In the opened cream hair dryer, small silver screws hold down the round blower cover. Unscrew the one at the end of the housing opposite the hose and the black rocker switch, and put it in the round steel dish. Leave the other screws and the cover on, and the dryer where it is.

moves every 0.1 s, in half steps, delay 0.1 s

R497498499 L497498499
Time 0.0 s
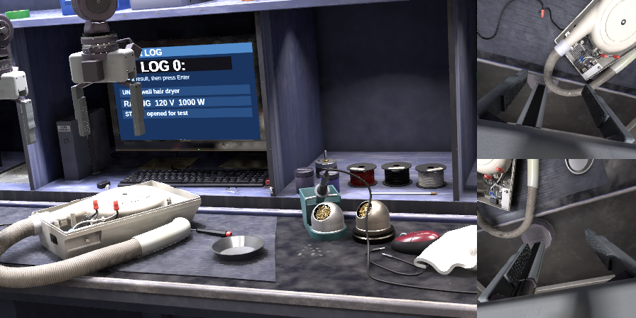C514 R435574603500600500593500462104e422482544 L369586665500600500592500462104e310489641

hold
R501498502502500499500
R505500507508498499500
R512500512512498497500
R518500516516498497500
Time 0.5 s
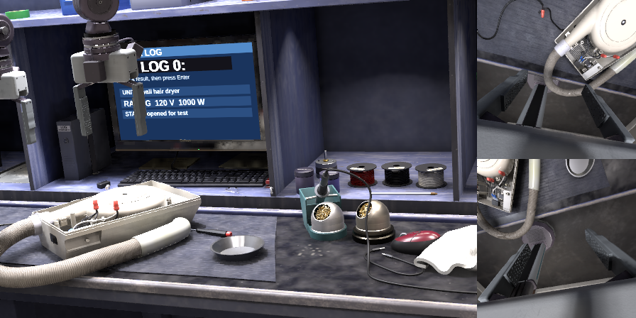C514 R436575604500600503593501463104e423483543 L369586665500600500592500462104e310489641

R526498524522498495500 L497498497
R532498530525498493500e527540467
R539498535529498492500
R546496541534498492500
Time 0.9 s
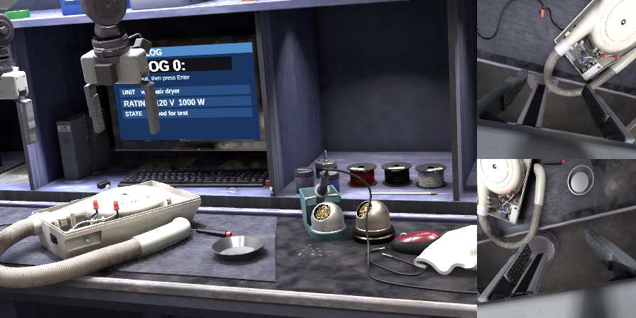C514 R442575609503598518593504465104e426488537 L369586665500600500592500462104e310489641

R550494546539498490500
R554492549540500487500e536578456
R557488551542504486500e537590460
R561486554544506485500e535596465
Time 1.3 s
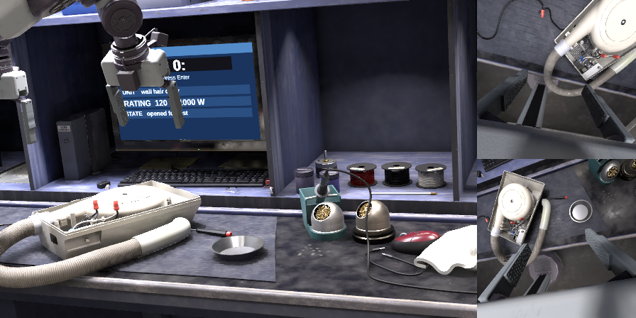C514 R453574619509590543594506467104e432501529 L369586665500600500592500462104e310489641

R564484557546508485500e531604471
R566482556545512483500e530612483
R567482558545514483500
R565482559545518483500
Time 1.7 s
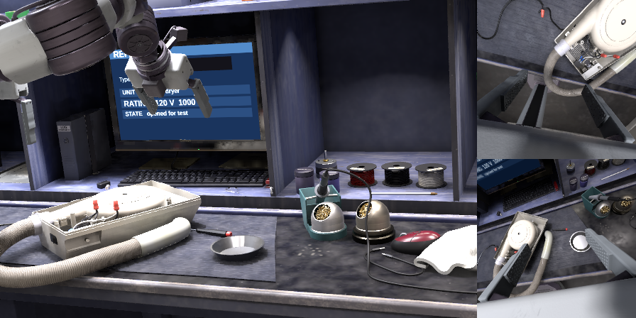C514 R467571630521571567593507463104e439521523 L369586665500600500592500462104e310489641

R563484560544520485500e521636517
R557486560540524487500e514640533
R550490561537526490500e507640551
R539494564532528493500e501630572
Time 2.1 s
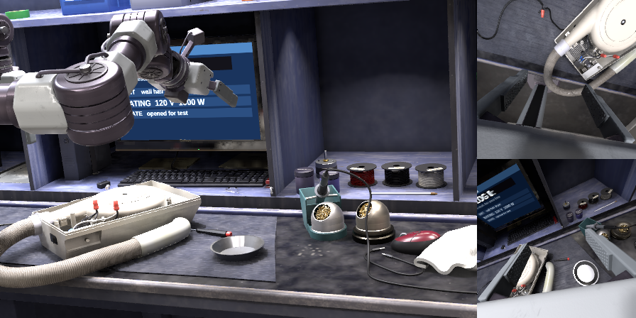C514 R478569641535550579588511454104e442546525 L369586665500600500592500462104e310489641

R529498568529528496500e492626586
R517500573525528498500e484616599
R501502578520526502500e475604613
R484502583514524507500e469590625
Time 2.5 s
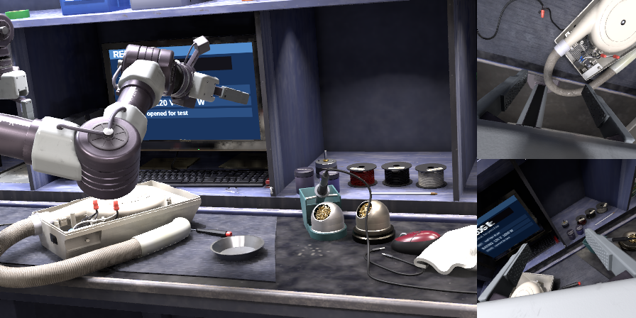C514 R486569657553532579577520440104e441570541 L369586665500600500592500462104e310489641

R467502589510522509500e460574635
R453500592506520513500e453558638
R441498595502516514500e445540639
R429494598499512518500e439524640
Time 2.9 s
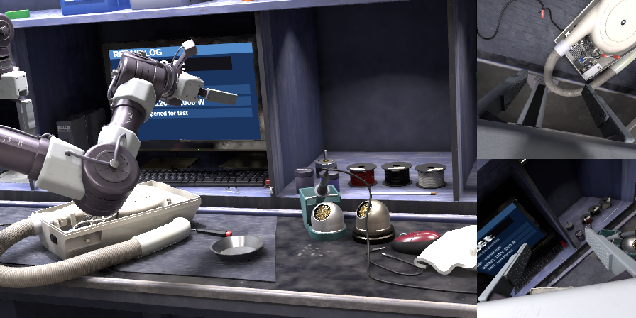C514 R480570675561532572566529431104e434585566 L369586665500600500592500462104e310489641

R421494595496510521500e436508634
R420494591492508523500e434490629
R425500583488510527500e431476623
R436514565480514535500e435464611
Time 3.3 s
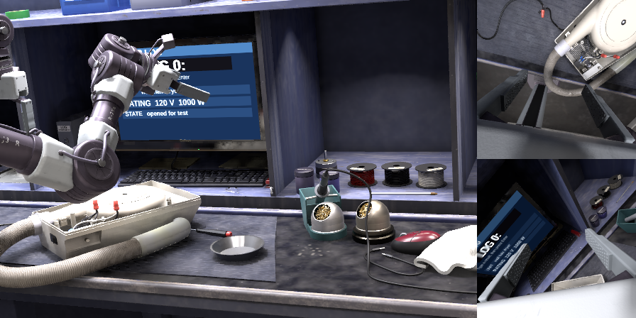C514 R465570694560544567557535425104e421588594 L369586665500600500592500462104e310488641

R453536538474516540500e441456595
R467554510468516542500e451456573
R477568486466516543500e464462553
R477570471466514543500e474464540
